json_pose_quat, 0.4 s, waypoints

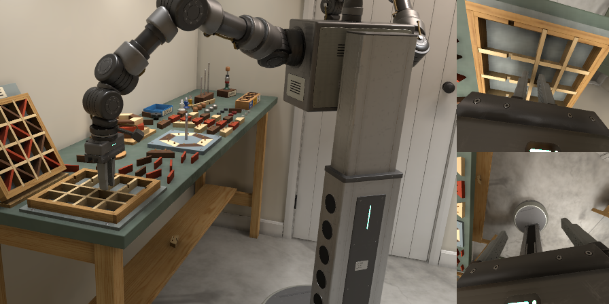R 367 -119 303, 0 0 -100, 0 -100 0, 110. L -132 783 51, 1 -2 -100, -80 60 -2, 20. Base. Camera -1283 880 505, 89 -33 -30, -33 -94 5
{"right": {"position": [0.367, -0.119, 0.303], "rotation": [0.001, 1.000, 0.000, 0.000], "gripper": 0.110}, "left": {"position": [-0.132, 0.783, 0.051], "rotation": [0.003, -0.447, 0.894, -0.011], "gripper": 0.020}, "base": [0.000, 0.000, 0.000]}

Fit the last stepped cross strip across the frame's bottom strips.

{"right": {"position": [0.367, -0.120, 0.303], "rotation": [0.000, 1.000, 0.000, 0.000]}, "left": {"position": [-0.103, 0.779, 0.079], "rotation": [0.000, -0.194, 0.981, -0.010], "gripper": 0.013}}
